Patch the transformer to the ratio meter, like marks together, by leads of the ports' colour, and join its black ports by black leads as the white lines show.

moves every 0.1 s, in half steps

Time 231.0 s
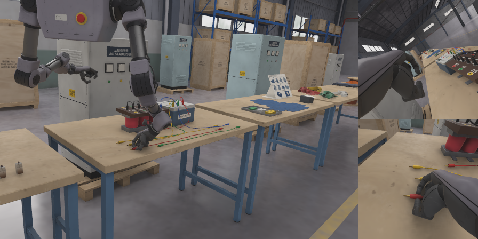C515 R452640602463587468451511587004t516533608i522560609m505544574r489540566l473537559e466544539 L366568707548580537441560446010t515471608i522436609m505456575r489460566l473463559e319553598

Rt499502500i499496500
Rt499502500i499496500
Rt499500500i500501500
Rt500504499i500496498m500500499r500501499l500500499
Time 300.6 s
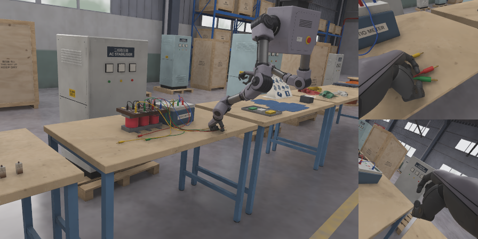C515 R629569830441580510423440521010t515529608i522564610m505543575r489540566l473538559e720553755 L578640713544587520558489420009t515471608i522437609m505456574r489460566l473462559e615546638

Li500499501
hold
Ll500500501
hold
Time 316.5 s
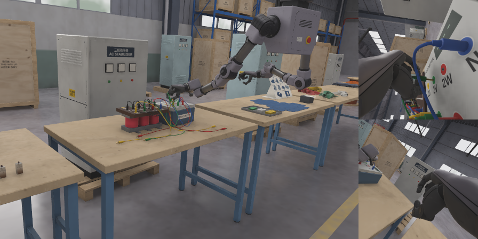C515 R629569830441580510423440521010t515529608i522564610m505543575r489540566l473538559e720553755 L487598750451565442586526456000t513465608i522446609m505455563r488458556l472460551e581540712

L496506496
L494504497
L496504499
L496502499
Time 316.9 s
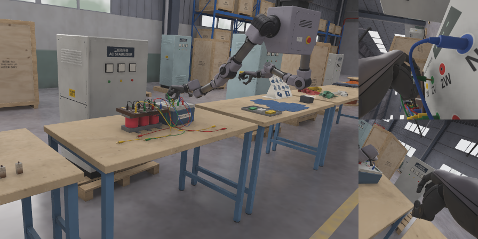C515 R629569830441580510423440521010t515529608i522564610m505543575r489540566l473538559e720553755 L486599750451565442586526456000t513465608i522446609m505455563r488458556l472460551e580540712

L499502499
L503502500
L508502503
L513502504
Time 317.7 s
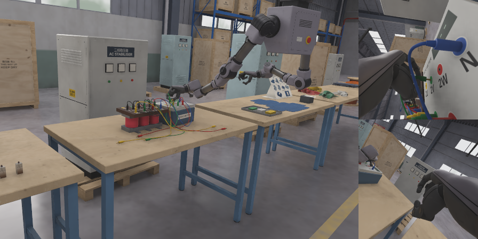C515 R628569830440580510423440521010t515529608i522564610m505543575r489540566l473538559e720553755 L487600750451565442586527456000t513465608i522446609m505455563r488458556l472460551e581540712

L507500502501500499500t506483491i499516490l500499499
L511500503503500497500t506482490
L511500503506500497500
L508502503510500496500t505481490i499517489
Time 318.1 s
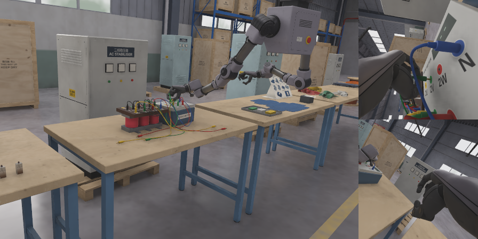C515 R628569830440580510423440521010t515529608i522564610m505543575r489540566l473538559e720553755 L489599751451567443586527457000t513465608i522445609m505455563r488458556l472460550e582541711

L507506502513500493500
L503508500516498490500
L501510499521498488500
L501510499527498488500
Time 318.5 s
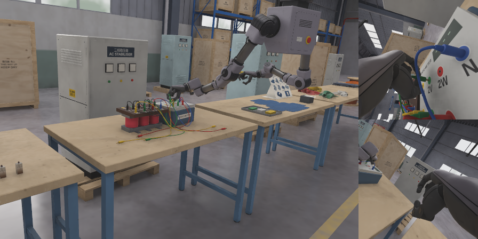C515 R628568830440580510423440521010t515529608i522564610m505543575r489540566l473538559e720553755 L489600751456576452588526461000t511464608i522445610m505455563r488458556l472459550e583543708

L504510499529498486500
L503506500531498484500
L501506501531498484500i499519487r500499500
L501508501530498485500
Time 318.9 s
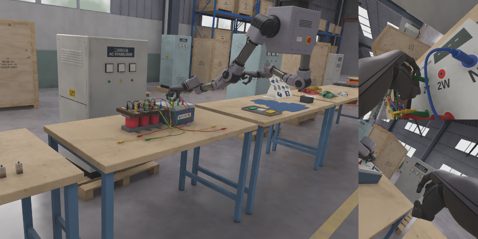C515 R628569830440580510423440521010t515529608i522564610m505543575r489540566l473538559e720553755 L489602751465589469592524468000t509463608i522445610m505455562r488457556l472459550e584545702

L506512503521498490500
L507516502
L508522503503500497500
L510528502
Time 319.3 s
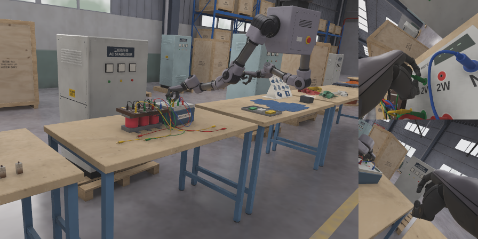C515 R628569830440580510423440521010t515529608i522564610m505543575r489540566l473538559e720553755 L489603751469592477593524471000t507463607i521446610m505455562r488457556l472459550e584546700

L514536500
L517538497
L514532497
L514530497
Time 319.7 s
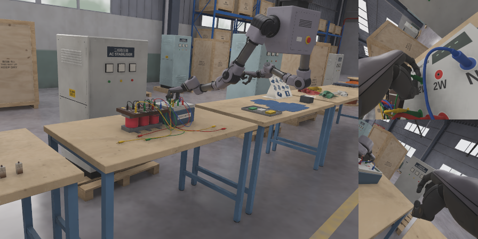C515 R628569830440580510423440521010t515529608i522564610m505543575r489540566l473538559e720553755 L489605751468592477592525471000t507462606i521446610m505455561r488457556l472459550e584546700

hold
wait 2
L507516499t510485493i499515489m500500502r500501501l500501501
L501502499t508494498i500506495m500501505r500502504l500501504
L500500500t506504501i501494499m500502510r500501506l501502506
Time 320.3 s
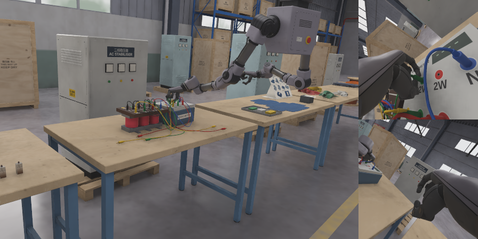C515 R628569830440580510423440521010t515529608i522564610m505543575r489540566l473538559e720553755 L489605751469592477593524470000t507462607i521446610m505455562r488458557l472460552e584546700

L500498503t505508502i501490500m500501512r500502508l500500506
L503484509501498501500t506509502i501490500m500500512r500502508l500501505
L504466513500498503500t506507501m500499510
L504442518499498504500t504503500i500499500m500498508r500500502l500501502
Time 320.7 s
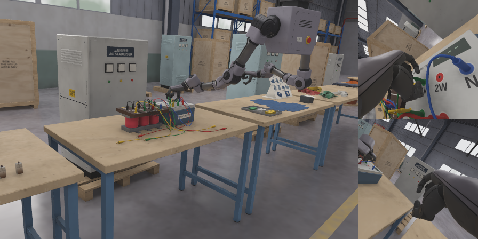C515 R629569830441580510423440521010t515529608i522564610m505543575r489540566l473538559e721553755 L490601753468592477593525471010t514471609i522435610m505457575r489460567l473462559e585546701

L505422523t502500500m500499502l500501501
L508408520m500500498r500500499
L514402512t499499500
L528404498503502494500
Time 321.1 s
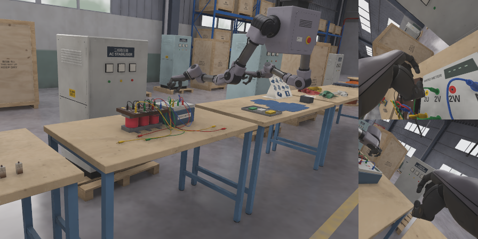C515 R629568830441580510423440521010t515529608i522564610m505543575r489540566l473538559e720553755 L492584756467592477592526472010t516472609i522436610m505456576r489460566l473462560e587547702

L546422484507506487500m500500499
L567462469512514483500
L581506457513520479500
L586540453513524479500
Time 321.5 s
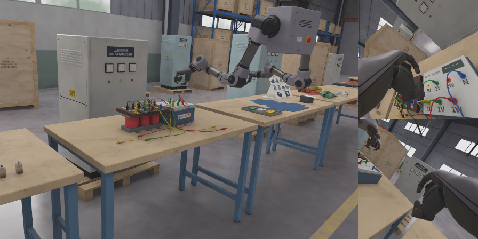C515 R629568830441580510423440521010t515529608i522564610m505543575r489540566l473538559e720553755 L506573751476596487592518464010t515471609i522436610m505456574r489460566l473463560e593551691

L580552459513524479500
L580556462513522479500
L583558462513520479500
L584556463513518479500
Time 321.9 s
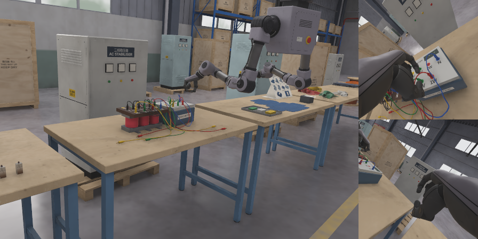C515 R629569830441580509423440521010t515529608i522564610m505543575r489540566l473538559e721553755 L524584743490599499587509451010t515471609i522436610m505456574r489460566l473463560e603554672

L584554463514518478500
L585552465514518478500
L585550465514516478500
L587548466513514476500
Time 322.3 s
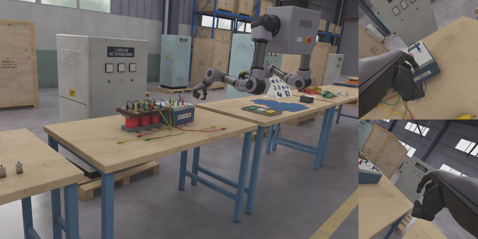C515 R629569830441580509423440521010t515529608i522564610m505543575r489540566l473538559e721553755 L541594737504600508581502441010t515471609i522436610m505456574r489460566l473463560e613552655

L587548463515512475500
L584548463516510476500
L584550460516508476500
L581554463514504478500
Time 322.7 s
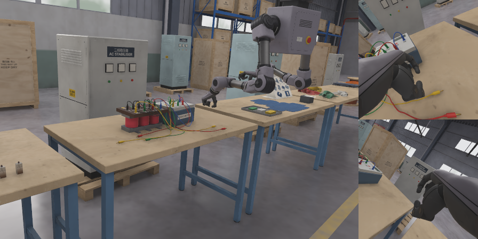C515 R629569830441580510423440521010t515529608i522564610m505543575r489540566l473538559e721553755 L562605728524595519575494434010t515471609i522436610m505456574r489460566l473463560e621547641

L577560462514502478500
L570566463512500480500
L560574464510498485500
L546576472507496490500
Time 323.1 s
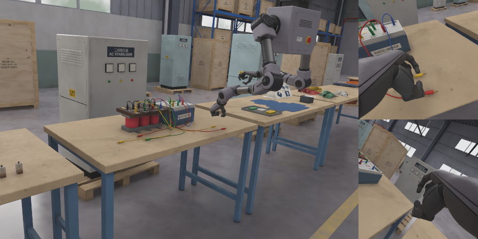C515 R629569830441580510423440521010t515529608i522564610m505543575r489540566l473538559e720553755 L577617721536589526573490433010t515471609i522436610m505456574r489460566l473463560e628543635

L533572479503496494500
L520558489
L513544493499498499500
L506524497
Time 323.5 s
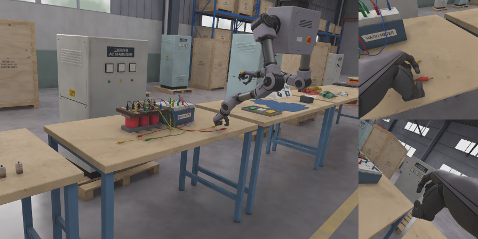C515 R629569830441580510423440521010t515529608i522564610m505543575r489540566l473538559e720553755 L584632717539587529575489435010t515471609i522436610m505456574r489460566l473463560e630544638

L501508499500500500500
hold
hold
L498514513
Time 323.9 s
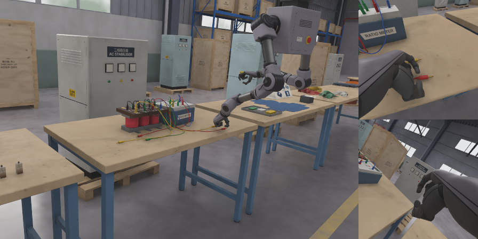C515 R629569830441580510423440521010t515529608i522564610m505543575r489540566l473538559e720553755 L584633717539587529575489435010t515471609i522436610m505456574r489460566l473463560e630544638

L497530525500498500500
L495534524
L498528510
L500516500
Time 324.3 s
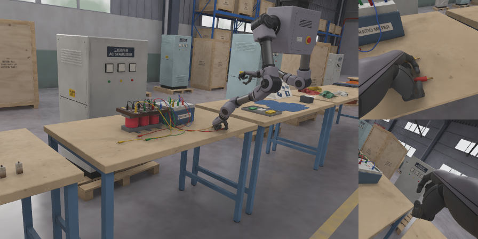C515 R629568830441580510423440521010t515529608i522564610m505543575r489540566l473538559e720553755 L583639721539587530575489435010t515471609i522436610m505456574r489460566l473463560e629548644

hold
hold
hold
Lt500499500i500501500
Lt500495500i500505500
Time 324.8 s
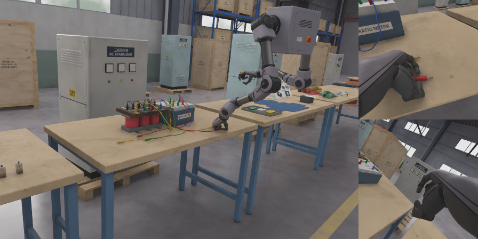C515 R629569830441580510423440521010t515529608i522564610m505543575r489540566l473538559e720553755 L583640721539587530575489435010t515471608i522437609m505456574r489460566l473463560e629548644

hold
Li500505500
Lt500497500i500505500
hold
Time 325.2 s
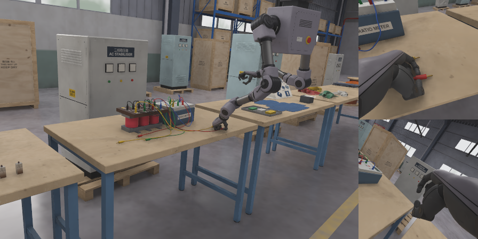C515 R629569830441580510423440521010t515529608i522564610m505543575r489540566l473538559e720553755 L583640721539587530575489435003t516467608i522442609m505456574r489460566l473463560e629548644

Lt500500499i500502499
Lt500494497i499507496m500500498r500499498l500500498
Lt501488495i499512493m500500497r500500497
Lm500500497r500500497l500500497
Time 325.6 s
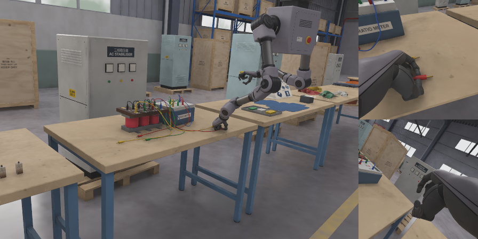C515 R629569830441580510423440521010t515529608i522564610m505543575r489540566l473538559e720553755 L583640721539587530575489435001t516466607i522445609m505456573r489460565l473463559e629548645

Lt501490496i499509495m500500497r500500497
L500496500t501488495i499510494m500500497r500500497l500500498
L500492500t502487494i499512493m500500497r500500497l500500498
L500484500t502489495i499510494m500500497r500500497l500500498
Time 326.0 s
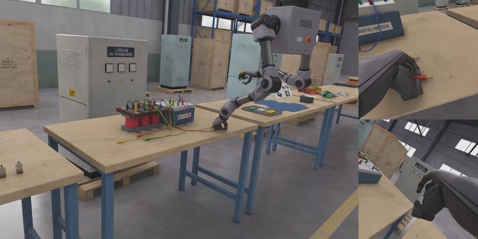C515 R629569830441580510423440521010t515529608i522564610m505543575r489540566l473538559e720553755 L583639721539587530575489435000t514466608i522446609m505456569r489460561l473463555e629548644

L500478500t503493497i500507496m500500497r500499497l500500498
L499484499t503495498i500505497m500500497r500499497l500499498
Lm500500497l500499498
Lt502494498m500500497r500499498l500499498
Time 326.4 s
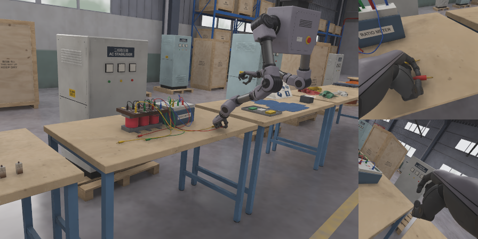C515 R629569830441580510423440521010t515529608i522564610m505543575r489540566l473538559e720553755 L583636721539587530575489435000t515466608i522445609m505456565r488459557l473462553e630547643

Lm500499498
L500496500
L499480501m500499499r500499500l500499499
L499460501
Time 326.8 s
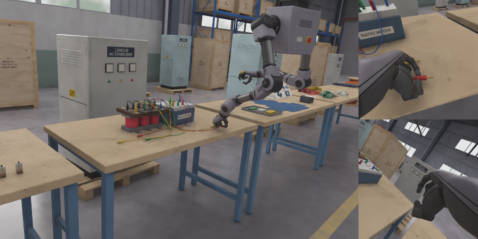C515 R629569830441580510423440521010t515529608i522564610m505543575r489540566l473538559e720553755 L583635721539587530575489435001t515466608i522445609m505455563r488458556l473461552e630546642

L493442504
L486426505499500501500
L476416512496500507500t501493497l500499500
L469408516488498514500t502492496i500507496
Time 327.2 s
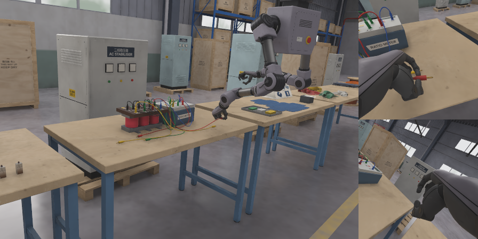C515 R629569830440580510423440521010t515529608i522564610m505543575r489540566l473538559e720553755 L580619722537589528576489435001t515466608i522445609m505455563r488457556l472460551e632544637

L459406521484496518500t502490495i499508495
L449408525483496522500t502489495i499510494
L442416529481496524500t503488494i499511493
L436422532480496525500t503487494i499512493
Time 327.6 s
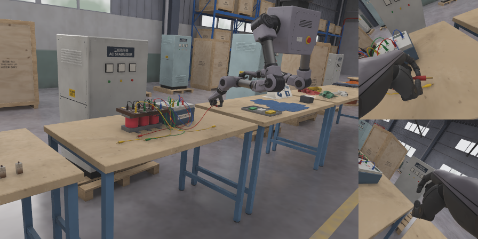C515 R629569830441580510423440521010t515529608i522564610m505543575r489540566l473538559e720553755 L569600727521596518579494439000t514466608i522446609m505455563r488457556l472460551e633547644

L430430534477496528500
L426436536478496529500
L422444540478496529500t504487494
L417450541475496529500
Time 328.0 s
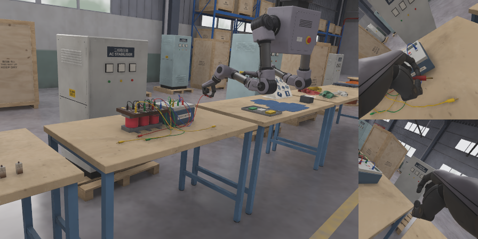C515 R629569830441580510423440521010t515529608i522564610m505543575r489540566l473538559e720553755 L552586734500600502582501442000t513465608i522446609m505455563r488457556l472460551e628553662

L416458543475494529500
L412464544475494532500
L412472544475496532500
L409480544475496532500
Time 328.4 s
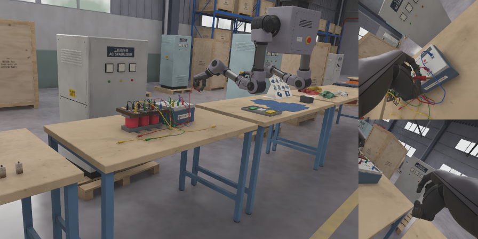C515 R629569830441580510423440521010t515529608i522564610m505543575r489540566l473538559e720553755 L533578742478596484583509445000t513465608i522446609m505455563r488457556l472460551e617555681

L406488547475496532500
L404498548475496532500
L406510547475496532500
L409524544478496529500
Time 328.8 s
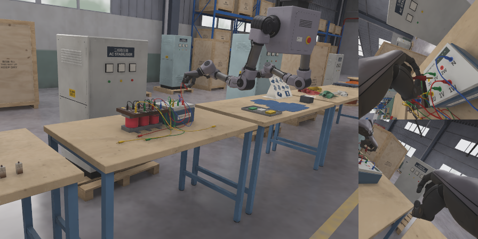C515 R629569830441580510423440521010t515529608i522564610m505543575r489540566l473538559e720553755 L512576751458584466582518446000t513465608i522446609m505455563r488457556l472460551e604553695

L419544540483498522500
L429560533488498517500
L453568520494500508500
L473568512
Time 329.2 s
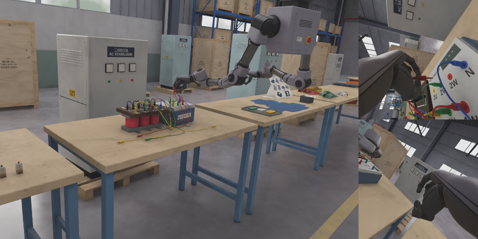C515 R629569830441580510423440521010t515529608i522564610m505543575r489540566l473538559e720553755 L496586758449574457581523446000t513465608i522446609m505455563r488457556l472460551e592548704

L489558505
L496544501
L499526499t504489495i499510494
Lt504493497i500506496r500499499
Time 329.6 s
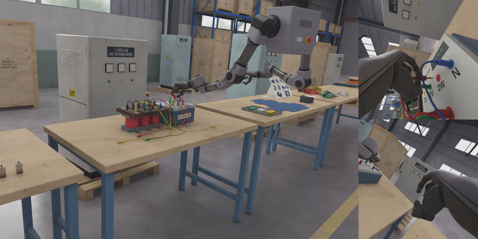C515 R629569830441580510423440521010t515529608i522564610m505543575r489540566l473538559e720553755 L495596759449575457580523445000t514465608i522446609m505455563r488457556l472460551e590546706

Lt504495498i500505497
hold
Lt502494498
hold
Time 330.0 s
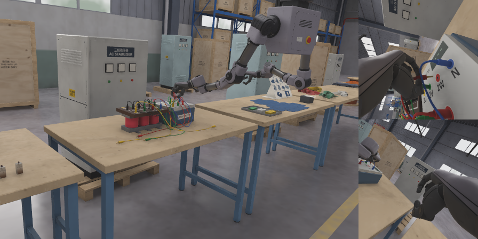C515 R629569830441580510423440521010t515529608i522564610m505543575r489540566l473538559e720553755 L495596759449575457580523445001t516466608i522445609m505455563r488456555l472460551e590546706

hold
L503510500
L504520499
L503518497
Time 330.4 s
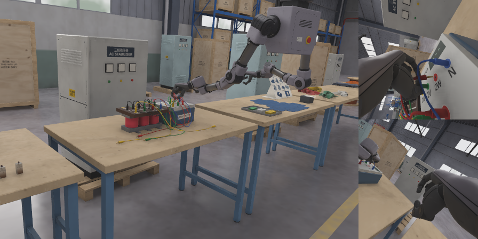C515 R629569830441580510423440521010t515529608i522564610m505543575r489540566l473538559e720553755 L495597759449575457580523445001t515466608i522445609m505455563r488456555l472460551e590546706

L497508497
L493504498
L493504498
L496504499
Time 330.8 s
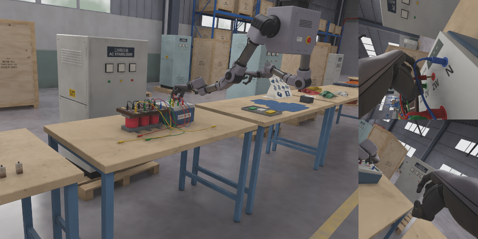C515 R629569830441580510423440521010t515529608i522564610m505543575r489540566l473538559e720553755 L494599758449575457580523445001t515466608i522445609m505455563r488456555l472460551e589546706

L497504500
hold
L503502503
L510502507
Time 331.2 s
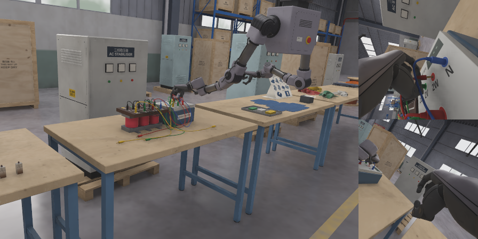C515 R629569830441580510423440521010t515529608i522564610m505543575r489540566l473538559e720553755 L494600758449575458580523445001t515466608i522445609m505455563r488456555l472460551e588546706

L513500510
L508498509
hold
hold
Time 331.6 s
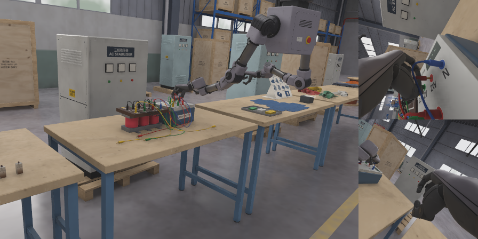C515 R629569830441580510423440521010t515529608i522564610m505543575r489540566l473538559e720553755 L496600760449575457580523445001t515466608i522445609m505455563r488456555l472460551e589546707

hold
L506500506t502491496i500508496r500501501
L510498510503500500500
L510498510506500497500t502490496i499509495
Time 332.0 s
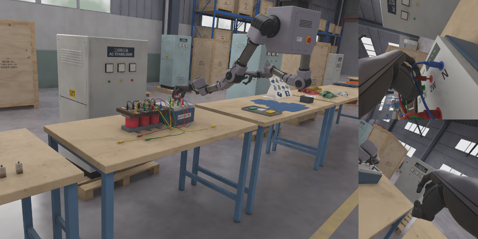C515 R629569830441580510423440521010t515529608i522564610m505543575r489540566l473538559e720553755 L497599761449575458580524445001t514466608i522445610m505455563r488457556l472460551e590546707

L507500507507500496500
L504504504509498494500
L503506503511498492500
L500508500516498490500i499510494
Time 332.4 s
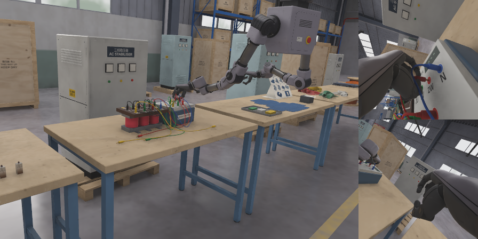C515 R629569830441580510423440521010t515529608i522564610m505543575r489540566l473538559e720553755 L498600762453580463582524447001t513466608i522445610m505455563r488457556l472460551e591546707

L499508499517498489500t504488494i499512493
L499508499519498488500t504486493i499513491
L499506499521498488500t505484492i499515490
L499508499523498486500t506482491i499517488
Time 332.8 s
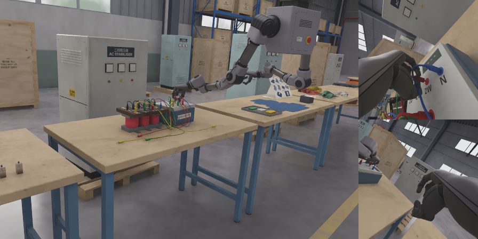C515 R629569830440580510423440521010t515529608i522564610m505543575r489540566l473538559e721553755 L498601762459587472584524451001t512466608i522445610m505455562r488457556l472460551e590547704

L499510499521498488500t506481490i499518487
L501512499514498492500
L503512500
L506520500
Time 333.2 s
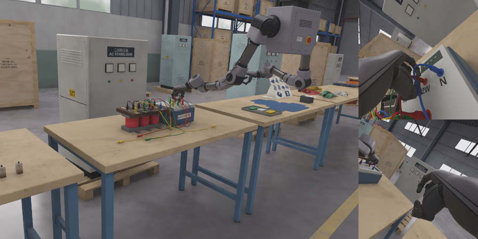C515 R628569830440580510423440521010t515529608i522564610m505543575r489540566l473538559e721553755 L498602762466592483586523455000t511466608i522445610m505455562r488457556l472460551e590548701

L506528497
L507532493
L504536490t507480491i499509496
L507536490
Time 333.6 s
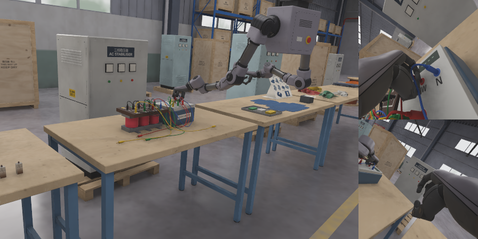C515 R628569830440580510423440521010t515529608i522564610m505543575r489540566l473538559e721553755 L499604763465592483586525455000t511464607i521457604m505453561r488457556l472460551e590548702

Lt507479491i499508495
L502528490t507479490i499509493
hold
L501502499500500500500
